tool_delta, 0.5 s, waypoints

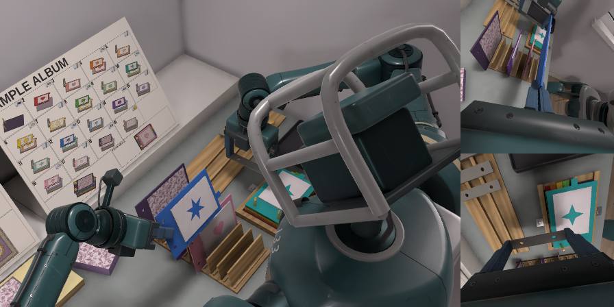R 49 942 924, -1 100 1, 82 1 -57, 104. L -117 840 642, 62 66 43, 76 -36 -54, 2. Base. Camera 1037, 0 70 71, 100 0 0

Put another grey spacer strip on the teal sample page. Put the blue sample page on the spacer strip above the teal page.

R444580507499500503492 L522427502488501480498 B500500500
